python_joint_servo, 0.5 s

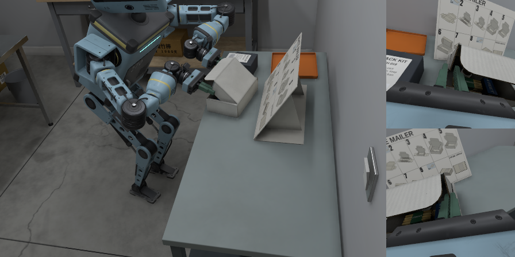R joints 105 33 -87 131 0 -99 90, 550 -99 904, 96 -1 -29, -2 -100 -3, 2. L joints 121 32 -102 134 8 -103 104, 534 109 908, 96 4 -29, 5 -100 2, 16. Torso joints 305. Base. Camera 1242 -1313 1832, -44 65 -62, 87 49 -10
right.servo_j([1.834, 0.568, -1.516, 2.292, -0.004, -1.730, 1.562])
right.gripper.move(0.002)
left.servo_j([2.114, 0.552, -1.788, 2.345, 0.146, -1.797, 1.816])
left.gripper.move(0.016)
torso.move(0.305)
base.move(0.000, 0.000, 0.000)

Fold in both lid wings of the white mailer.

right.servo_j([1.832, 0.569, -1.519, 2.292, -0.012, -1.727, 1.565])
right.gripper.move(0.000)
left.servo_j([2.271, 0.779, -1.482, 2.357, 0.923, -1.581, 1.334])
left.gripper.move(0.057)
